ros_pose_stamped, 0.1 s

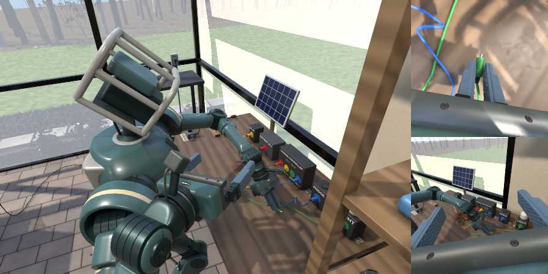R 273 -206 1283, 52 85 -7, 84 -50 18, 110. L 480 68 859, 40 -41 -82, -71 -71 1, 13. Base. Camera 265 -578 1575, -4 85 -52, 100 1 -6
right_pose: {position: {x: 0.2734, y: -0.2058, z: 1.2832}, orientation: {x: -0.604, y: -0.413, z: -0.623, w: 0.277}}
right_gripper: {position: 0.1100}
left_pose: {position: {x: 0.4800, y: 0.0680, z: 0.8587}, orientation: {x: 0.881, y: -0.365, z: 0.278, w: 0.119}}
left_gripper: {position: 0.0126}
base: {forward: 0.0000, left: 0.0000, turn_left: 0.000}

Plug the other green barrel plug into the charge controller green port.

right_pose: {position: {x: 0.2733, y: -0.2059, z: 1.2834}, orientation: {x: -0.604, y: -0.413, z: -0.623, w: 0.277}}
left_pose: {position: {x: 0.4861, y: 0.0894, z: 0.8807}, orientation: {x: 0.908, y: -0.289, z: 0.284, w: 0.107}}
left_gripper: {position: 0.0004}
base: {forward: -0.0001, left: 0.0000, turn_left: 0.000}
